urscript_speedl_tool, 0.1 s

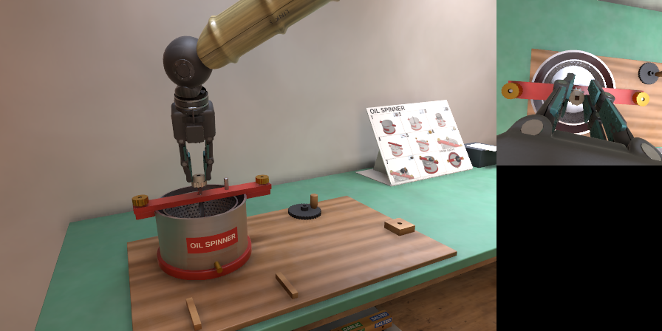R -119 194 672, -6 94 34, 98 0 18, 26. Camera 410, -1 28 96, 100 5 0

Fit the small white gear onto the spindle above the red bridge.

speedl(in_tool([-0.007, 0.001, 0.025, 0.00, 0.00, 0.00]), a=5)
rq_move(223)
